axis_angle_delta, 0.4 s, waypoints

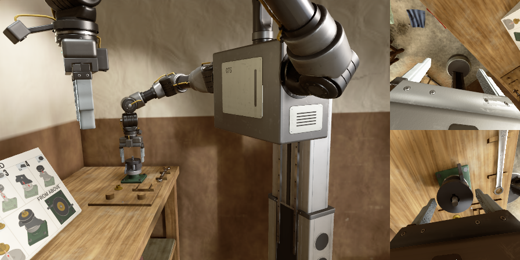R 334 -695 110, 0 0 -100, -87 49 0, 94. L 594 220 438, 0 0 -100, 0 -100 0, 110. Base. Camera 621 732 489, -41 -90 -16, -91 42 -4

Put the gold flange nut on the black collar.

right position: 0.3 0.6 2.9; rotation: 0.01 0.00 1.00 3.7; gripper: 5.4
left position: 0.0 -0.1 0.0
base: 0.0 0.0 0.0
